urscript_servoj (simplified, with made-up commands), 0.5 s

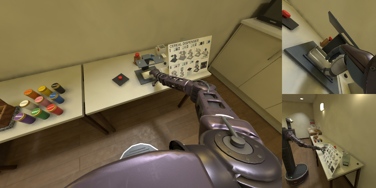R joints 55 41 -84 58 -25 -11 101, 666 -261 56, 46 1 -89, 87 18 46, 26, tips 12 18 105, 20 57 105, 5 57 106, -9 34 52, -18 33 47. Torso joints 693. Base. Camera 121 -21 643, 54 -14 -83, -25 -97 0
servoj([0.9595, 0.7109, -1.4686, 1.0179, -0.4375, -0.2002, 1.7656])
rq_move(172)
set_thumb([0.012, 0.018, 0.105])
set_index([0.020, 0.057, 0.105])
set_middle([0.005, 0.057, 0.106])
set_ring([-0.009, 0.034, 0.052])
set_little([-0.018, 0.033, 0.047])
set_torso([0.693])
set_base([0.000, 0.000, 0.0000])

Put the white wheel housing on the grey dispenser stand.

servoj([0.9999, 1.0326, -1.5825, 1.5899, -0.2937, -0.4569, 1.6799])
rq_move(184)
set_thumb([0.013, 0.022, 0.104])
set_ring([-0.009, 0.034, 0.055])
set_little([-0.017, 0.033, 0.049])
set_base([0.000, 0.000, 0.0001])
